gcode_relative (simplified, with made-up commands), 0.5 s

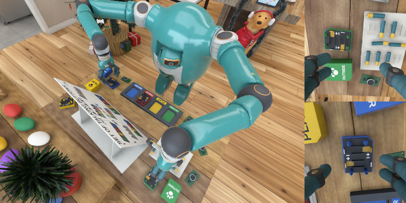R 380 -242 65, 1 1 -100, -100 7 -1, 71, tips 0 -45 146, 12 44 147, -12 44 147. L 602 300 138, 0 0 -100, -100 0 0, 71, tips 0 45 146, 12 -43 147, -12 -43 146. Base. Camera 741 319 711, -48 -32 -82, -60 80 4

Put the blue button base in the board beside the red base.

T1 G91 G1 X-4.7 Y-1.1 Z-28.6 A0.0 B0.0 C0.0 S67.3
T1 M100 (thumb) 0.0 3.8 0.0
T1 M100 (index) 0.0 -3.7 0.0
T1 M100 (middle) 0.0 -3.7 0.0
T2 G91 G1 X0.0 Y0.0 Z0.0 A0.0 B0.0 C0.0 S71.5
